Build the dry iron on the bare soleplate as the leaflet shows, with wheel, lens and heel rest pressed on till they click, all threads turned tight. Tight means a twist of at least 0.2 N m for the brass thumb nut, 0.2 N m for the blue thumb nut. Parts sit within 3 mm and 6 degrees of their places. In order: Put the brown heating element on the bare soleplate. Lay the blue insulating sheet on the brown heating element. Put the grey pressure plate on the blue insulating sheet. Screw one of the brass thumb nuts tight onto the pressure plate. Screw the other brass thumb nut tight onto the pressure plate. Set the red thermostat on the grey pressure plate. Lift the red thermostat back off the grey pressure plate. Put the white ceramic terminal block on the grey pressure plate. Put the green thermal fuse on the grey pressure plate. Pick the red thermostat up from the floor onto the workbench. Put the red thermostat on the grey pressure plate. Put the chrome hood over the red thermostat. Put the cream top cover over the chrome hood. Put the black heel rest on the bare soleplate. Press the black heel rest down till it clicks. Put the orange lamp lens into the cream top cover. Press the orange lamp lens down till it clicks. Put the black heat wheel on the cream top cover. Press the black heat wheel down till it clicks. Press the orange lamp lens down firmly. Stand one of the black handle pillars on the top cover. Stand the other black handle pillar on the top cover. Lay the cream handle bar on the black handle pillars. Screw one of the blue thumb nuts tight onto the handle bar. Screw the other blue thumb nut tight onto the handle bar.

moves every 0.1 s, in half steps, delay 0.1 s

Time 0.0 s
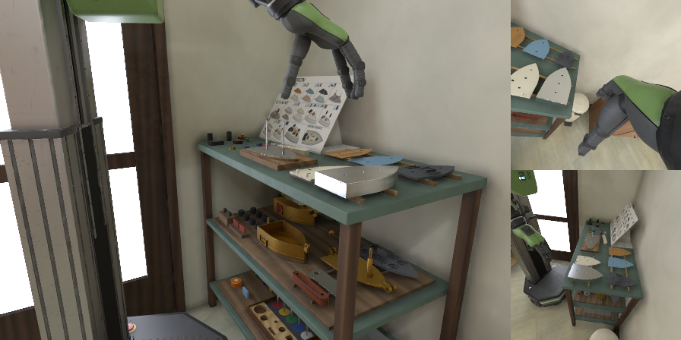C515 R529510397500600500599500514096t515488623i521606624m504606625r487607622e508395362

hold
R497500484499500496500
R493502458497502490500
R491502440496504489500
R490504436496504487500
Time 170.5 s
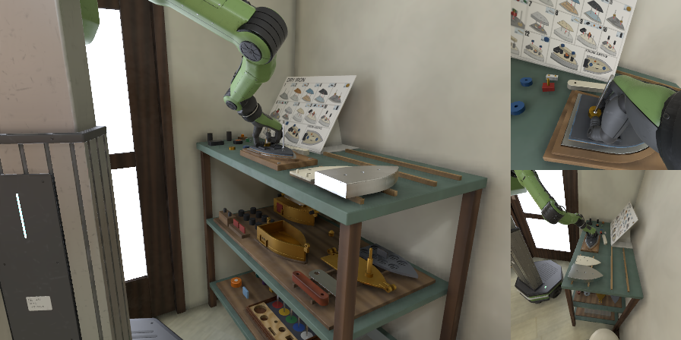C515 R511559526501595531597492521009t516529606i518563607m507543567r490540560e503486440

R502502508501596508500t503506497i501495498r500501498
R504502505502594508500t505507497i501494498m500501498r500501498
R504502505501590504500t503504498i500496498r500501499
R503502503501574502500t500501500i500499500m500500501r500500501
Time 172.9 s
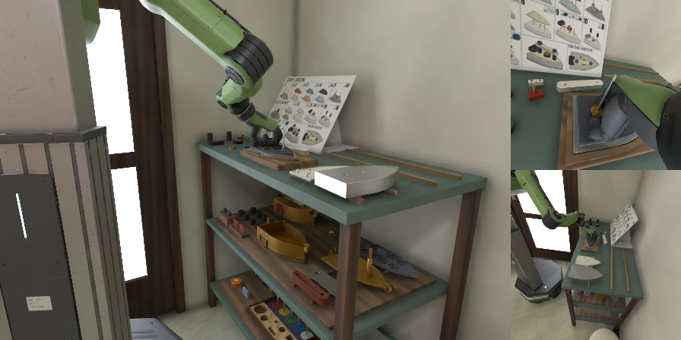C515 R511559527507595529600494494010t517529606i518566608m507543574r490540566e496497444

R503500501502576506500t503519491i504478488m500500497r500500497
R503500503502584506500t504523488i505477486m500500497
R501502504501584504500t506524487i505477485m500500497r500500497
R501502504501572502500i504477485m500500497r500500497
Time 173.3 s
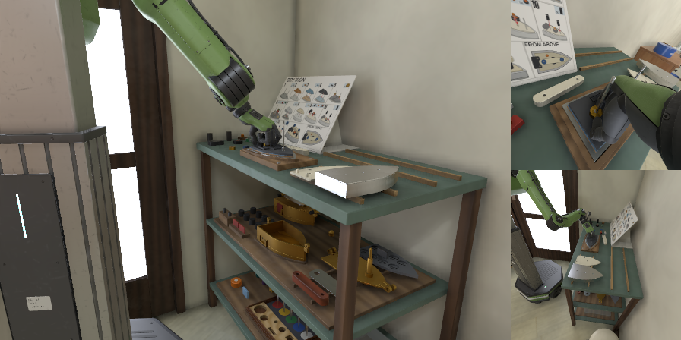C515 R511559527519596523581498442008t511530605i519563608m507544571r490540563e485508458

R503502501500552500500m500500497
R502502499500530500500t511523488i504476484m500500497r500500497
hold
Rt513522488m500500497r500501497
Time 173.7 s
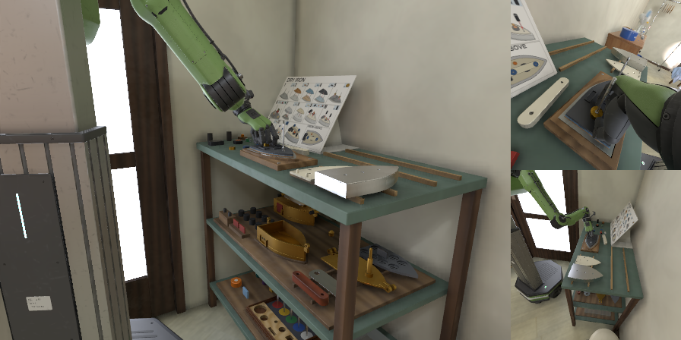C515 R511559527523596518565498424007t509531605i519564609m507544567r490540559e482510465

Rt513521488i503477484m500500497
Rt510516492i502482489m500500498
Rt503506498i500493497m500500501r500499501
Rt499499500i499501500m500500502
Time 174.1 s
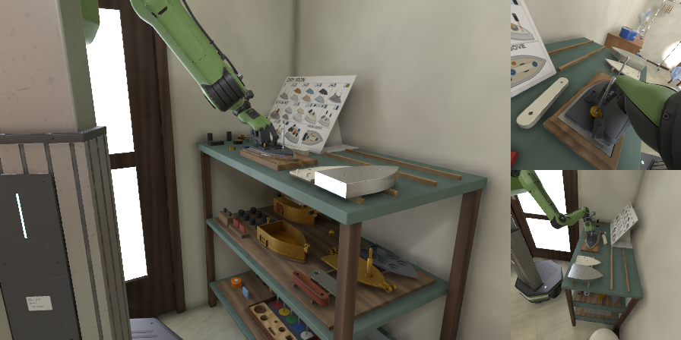C515 R511559527523596518565498424007t511531606i521563609m507544565r490541557e482510465

Rt498497500i499502500
Rt499496501i500504500
R502502499500502500500t499495501i499505500
Rt499495501i499504500
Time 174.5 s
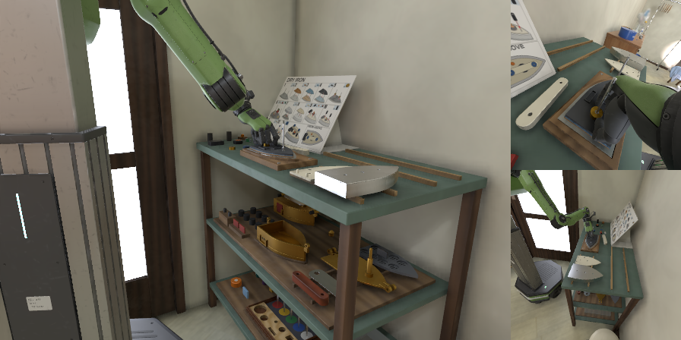C515 R511559527524596518565498424011t509529605i520566609m507544566r490540558e482510465

hold
Rt499496501
Rt499496501
hold
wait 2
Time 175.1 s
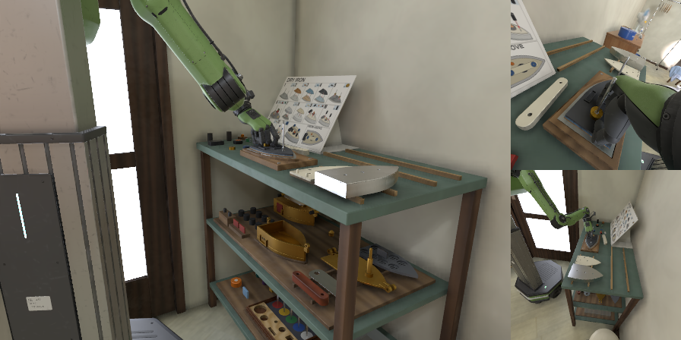C515 R511559527524596518564498424016t508525605i519569609m507544566r490540558e482510465

R504500499500478500500
R506500500500454500500
R508500498499426498500
R505500496498410494500
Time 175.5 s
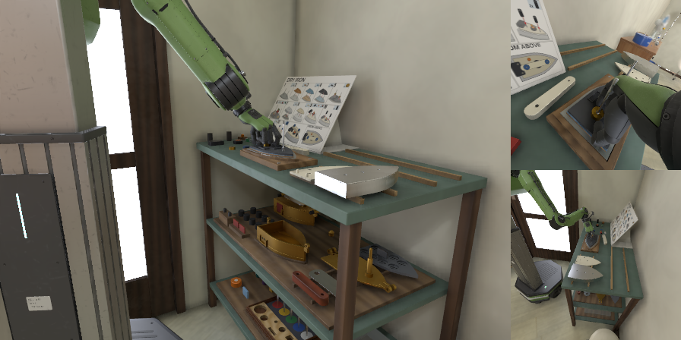C515 R512559528517596524585498447018t508523605i519569609m507544566r490540558e486507456

R503502495498418494500t499500501
R501502497498438494500t508501502i498499499m500500508r500500508
R500502500499464496500t508500501i499497498r500500507
Rt507504500i500494497m500500503r500501503
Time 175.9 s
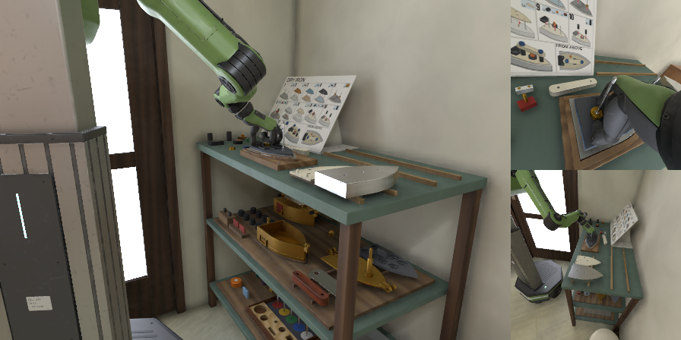C515 R511559527509595529599494490016t514524606i517568608m507543572r490540564e495498445

Rt504501500i500500499m500500502r500501502
R504500501t502501500
Ri499503501r500500502
Rt501499501
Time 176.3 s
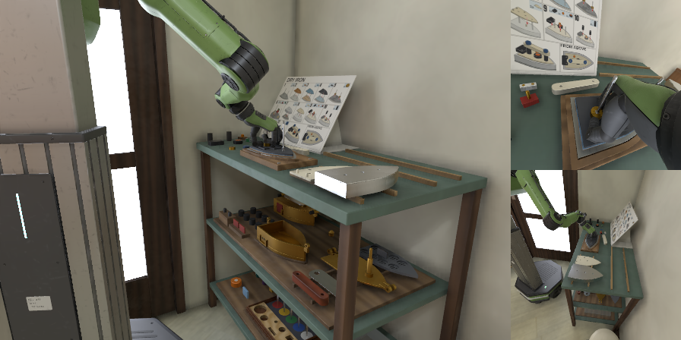C515 R512559527508595529599494491015t518526606i517568607m507543574r490541566e495498444

Rt500504501i501495501
Ri501495500
Rt499503500i500495500
R502500499t499503498i500496498
R502500499500512500500t501513494i502488493m500500497r500500497
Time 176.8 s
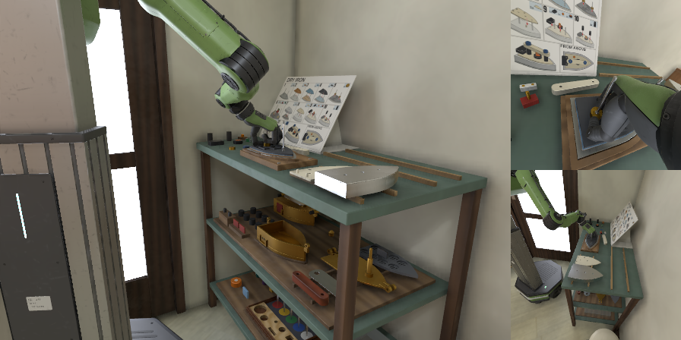C515 R511559527508595529599494491011t518528607i518564608m507543574r490541566e495498444

R500500500501530502500t502522489i504481488
R500500500502556506500t503525487i504480487m500500497r500500497
R499502498502580506500t505526486i505477486m500500497r500500497
R499502498501584504500i504477485m500500497r500500497
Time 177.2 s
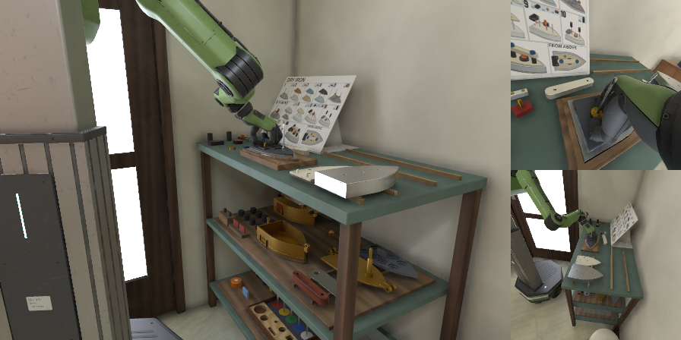C515 R511559528514595527593497463010t513528607i519563608m507543571r490541563e488506453

R499502498501570502500m500500497r500500497
R501502502500546500500t509525486m500500497r500500497
hold
R502502499500506500500m500500497r500501497
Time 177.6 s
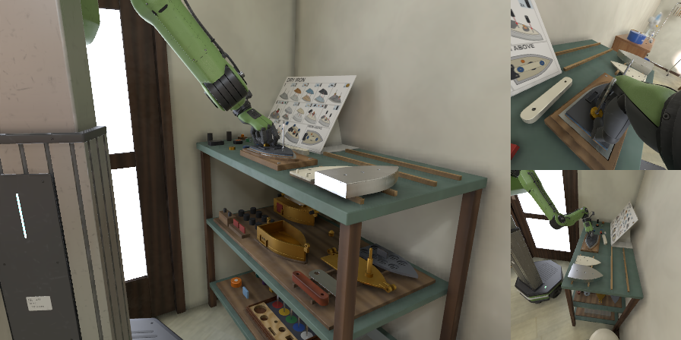C515 R511559527522596519569498428008t510530606i519563608m507543567r490541559e483510463

hold
Rt512523487i504478485m500500497
Rt507512495i502488494m500500499
Rt500499500i500499500m500500502r500499501
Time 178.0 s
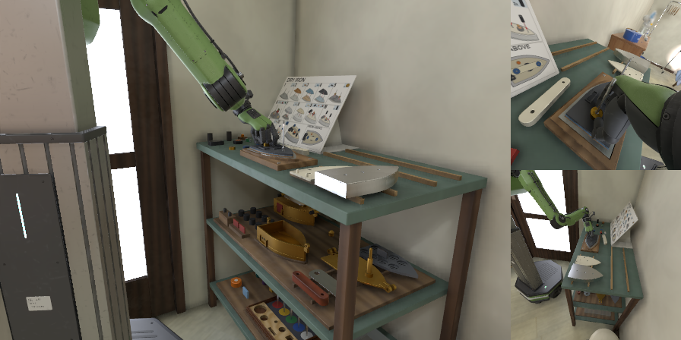C515 R511559527523596519569498427008t510530606i519563609m507543564r490542557e483510463

Rt499498500i499501500m500500502
Rt499496500i499503500
Rt499496500i499504500
Rt500496501i500504500
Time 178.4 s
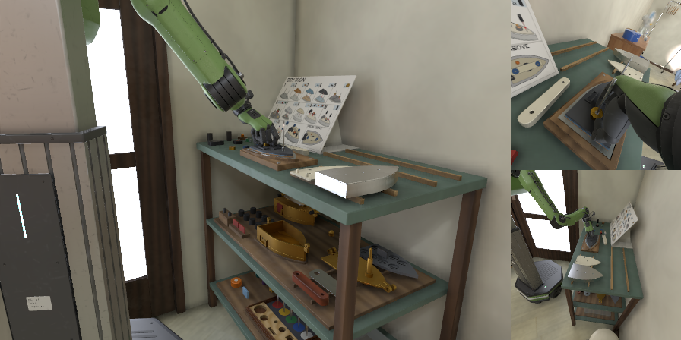C515 R512559527523596519568498427012t509527606i518565609m507543566r490541558e483510463

Rt500496500
hold
hold
hold
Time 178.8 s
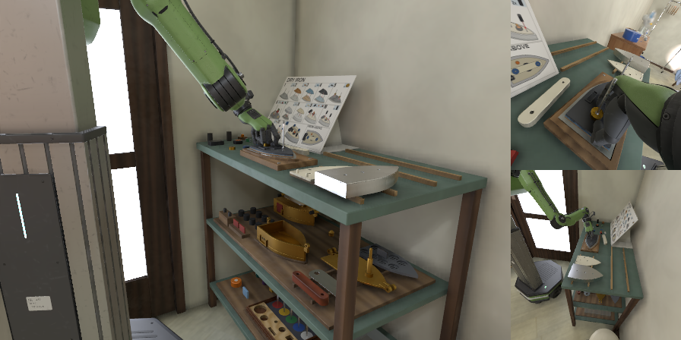C515 R512559527523596519568498427017t509524605i518568609m507543566r490541558e483510464

hold
R500498500t503497501i499502499m500500504r500500504
R500494500t506497501m500500506r500499505
R502488499499500498500t507498501m500500506r500499506
R502482499t505502500m500500504r500500505
R499476498501498496500t502503500m499500503
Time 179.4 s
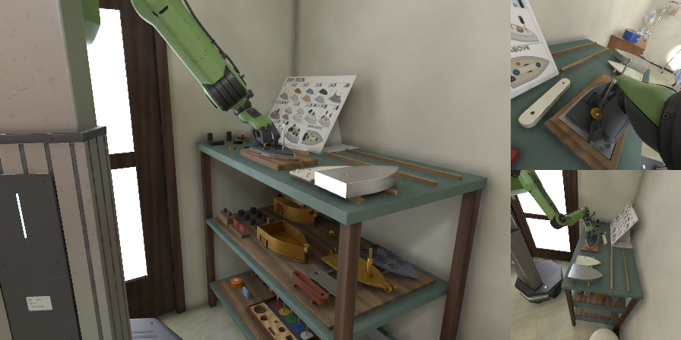C515 R512557527523595519568497427020t516522607i517570608m507543572r490540563e483509464

R499472498505494494500
R500468500508492493500
R500464500508490493500
R500460500510490491500
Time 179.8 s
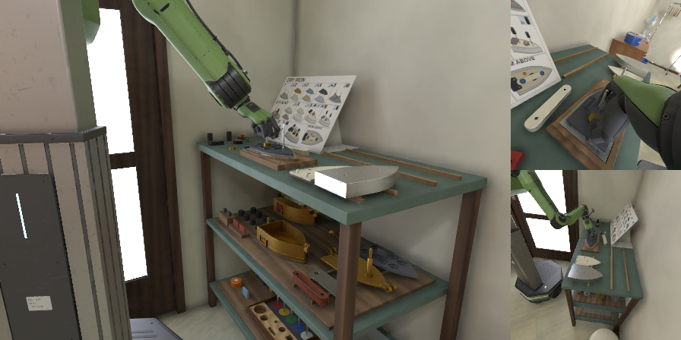C515 R512551527527593523571497430017t517524606i517570608m506543574r490540566e487507460

R500456500512490490500
R500454500512488490500
R499454498509488489500
R499456498509490489500
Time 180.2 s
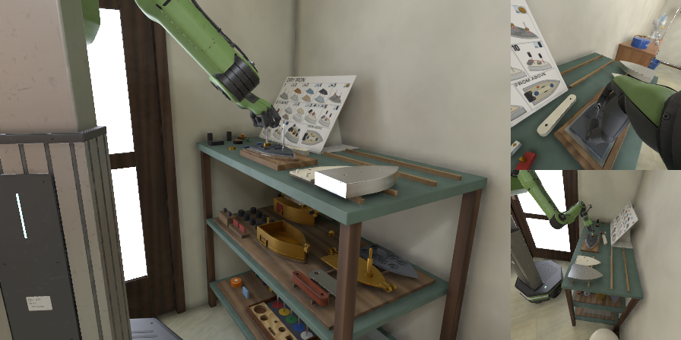C515 R512541528531589533577497436017t517524606i517570608m506543574r490540566e493502456

R500456500512490490500
R500454500511490488500
R500456500509490489500
R500474500
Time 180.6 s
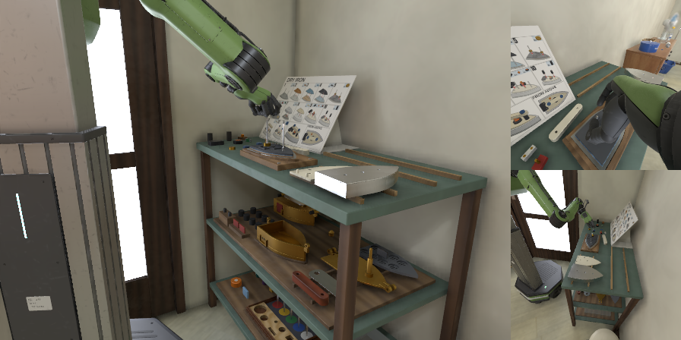C515 R512531528535583542581495442017t517524606i517570608m506543574r490540566e498495453

hold
hold
hold
hold
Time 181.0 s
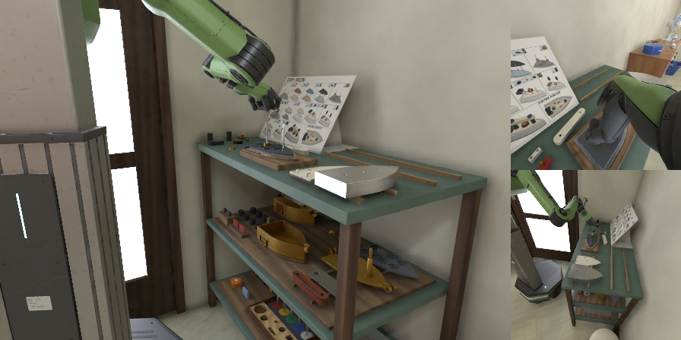C515 R512529528536582544582494443017t517524606i517570608m506543574r490540566e499494453

B500500508
B500500522
R499498503 B500500539
B500500553
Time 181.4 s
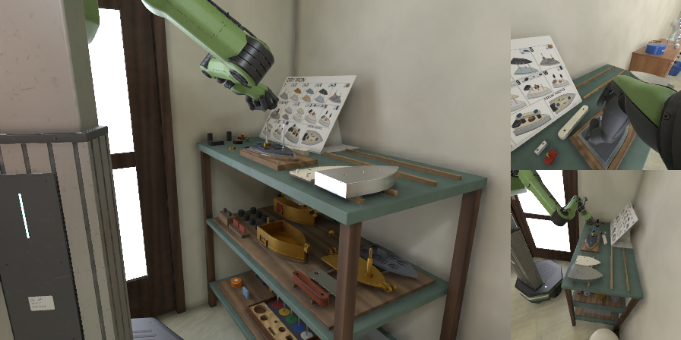C515 R507529535533582546585494448017t517524606i517570608m506543574r490540566e498494459

B500500563
R498500501 B500500569
B500500571
B500500570
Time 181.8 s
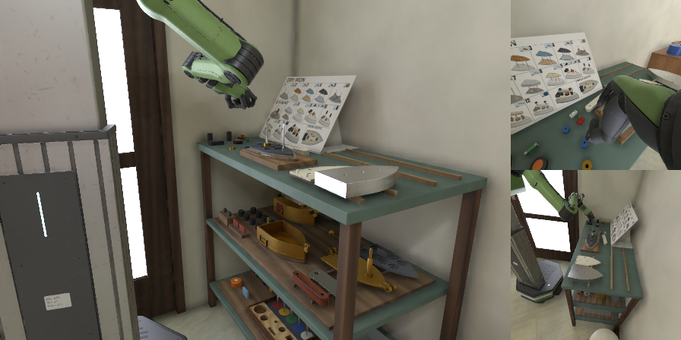C515 R484529556524582551594495466017t517524606i517570608m506543574r490540566e491494480

B500500564
B500500554
B500500541
B500500527
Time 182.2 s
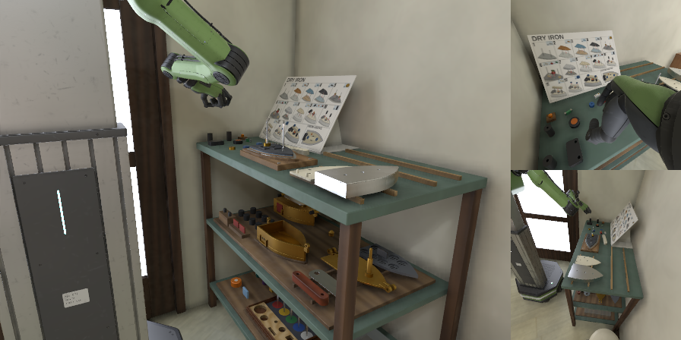C515 R463529570515582555598494482017t517524606i517570608m506543574r490540566e482494496

hold
R501500497
hold
hold
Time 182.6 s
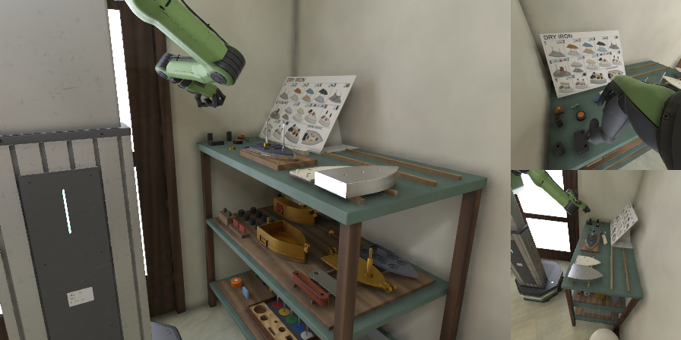C515 R461529571514582555599494484017t517524606i517570608m506543574r490540566e481494498

hold
hold
R510530486492484496500t500498500i499502500
R525560473485466492500
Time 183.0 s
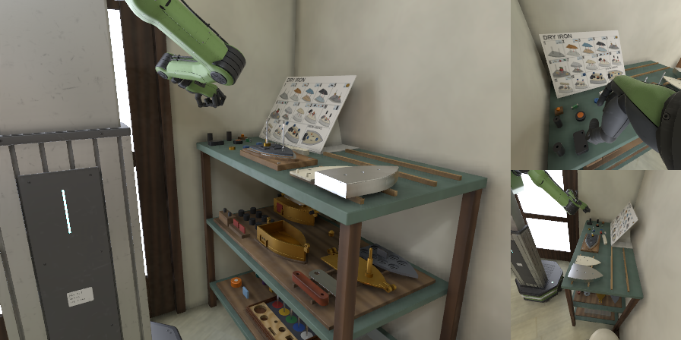C515 R461531570513583554599493488018t517524606i517570608m506543574r490540566e482493496

R533572464482458491500
R531570465481458493500
R529568466482458495500
R532566467480458498500
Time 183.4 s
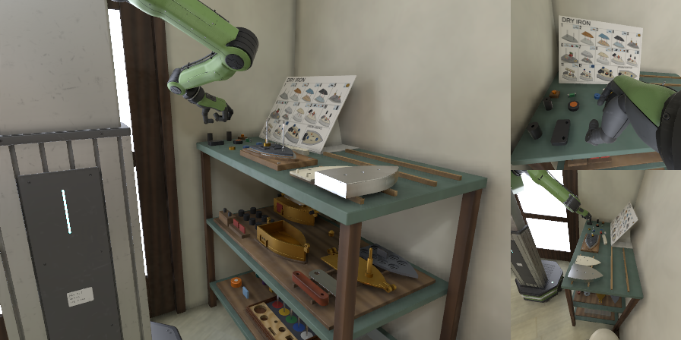C515 R467545563503589546598488516020t517523606i517572608m506543574r490540566e491484490

R532560469481460500500
R528552470482464502500
R524542476484472501500
R517530482488480502500
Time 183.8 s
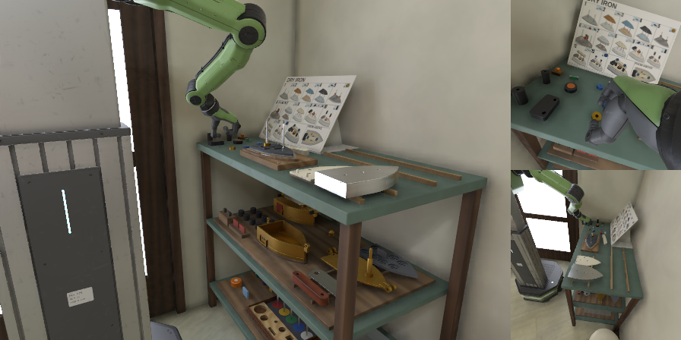C515 R474558556492595531588492546020t517522606i517572608m506543574r490540566e498468491

R509516489492488502500
hold
hold
hold
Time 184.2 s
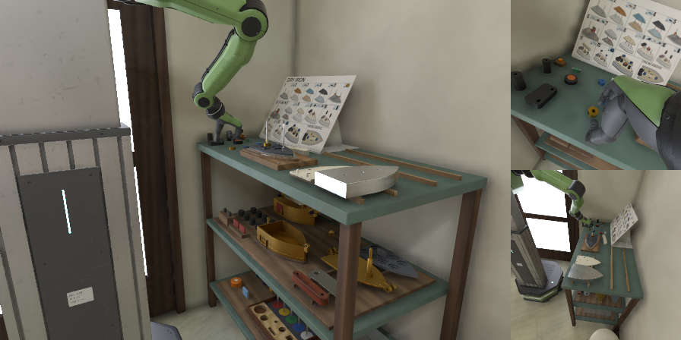C515 R475560555489595528586495551020t517522606i517572608m506543574r490540566e498465493

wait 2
R498500501
hold
R498498501
hold
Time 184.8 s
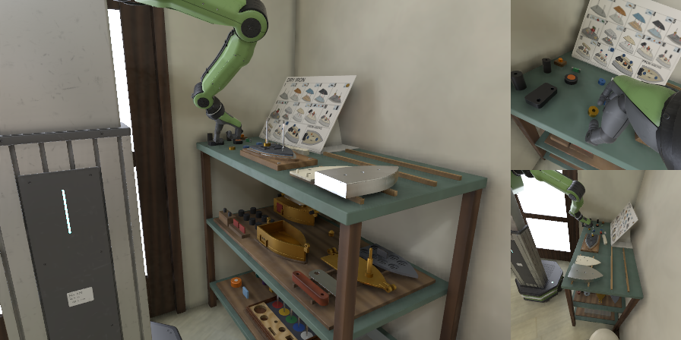C515 R475560554489595528586495551020t517522606i517572608m506543574r490540566e498465493

hold
R509510510499500498500
R521522521499498498500
R521524521
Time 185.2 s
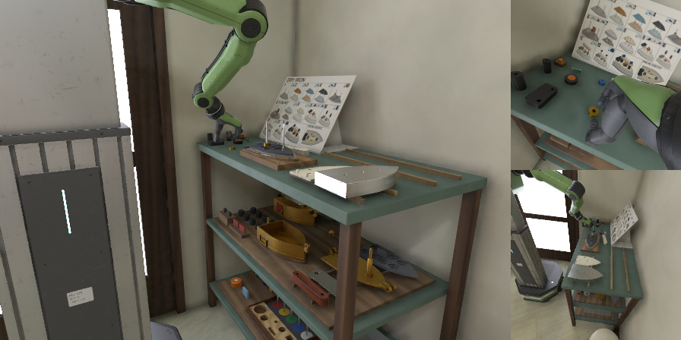C515 R476561556490596528586494551020t517522606i517572608m506543574r490540566e498469490

R513518515500502500500
R507516508500506500500
R501516504500508500500
R498512501500508500500
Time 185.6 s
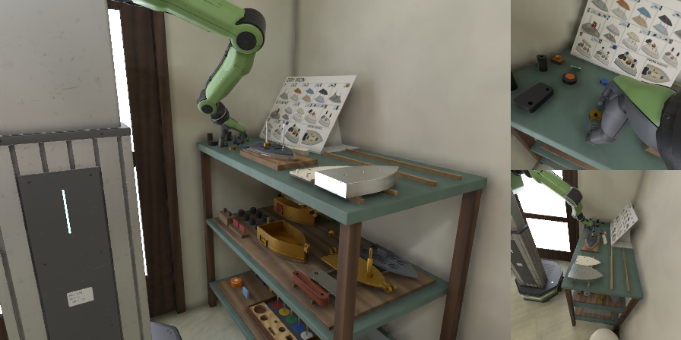C515 R479566559490596528587494550020t517522606i517572608m506543574r490540566e496476486

R500508500500508500500
R500506500500506500500
R499506498500504500500
hold
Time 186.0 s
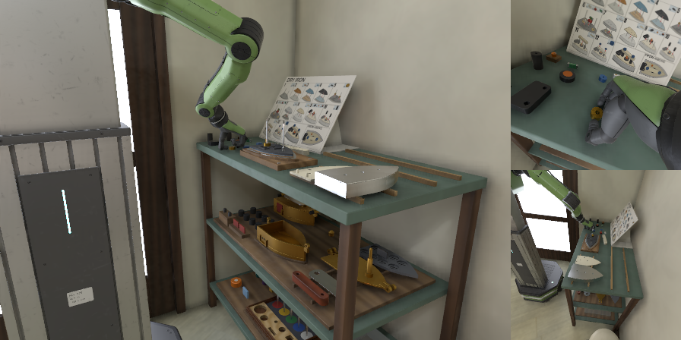C515 R479568559492596528589494545020t517522606i517572608m506543574r490540566e494480484

R500502500500502500500
Rt501504500i501495500
hold
Ri501495500
